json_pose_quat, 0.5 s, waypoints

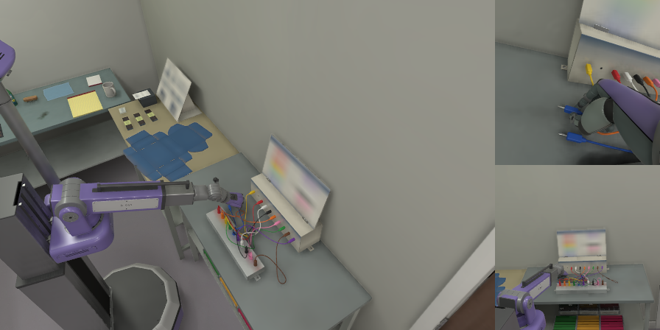R 727 44 23, 0 33 -95, 98 -19 -7, 0, tips 17 44 120, 15 65 122, 6 36 83, -8 29 72, -16 30 62. Base. Camera 467 -1046 1392, 21 68 -70, 95 -32 -3
{"arm": {"position": [0.727, 0.044, 0.023], "rotation": [0.129, -0.764, -0.624, -0.104], "gripper": 0.000, "thumb": [0.017, 0.044, 0.120], "index": [0.015, 0.065, 0.122], "middle": [0.006, 0.036, 0.083], "ring": [-0.008, 0.029, 0.072], "little": [-0.016, 0.030, 0.062]}, "base": [0.000, 0.000, 0.000]}

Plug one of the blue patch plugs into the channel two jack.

{"arm": {"position": [0.735, 0.068, 0.089], "rotation": [0.189, -0.862, -0.451, -0.135], "thumb": [0.016, 0.056, 0.115], "index": [0.017, 0.053, 0.120], "middle": [0.007, 0.034, 0.077], "ring": [-0.008, 0.029, 0.065], "little": [-0.016, 0.031, 0.058]}}
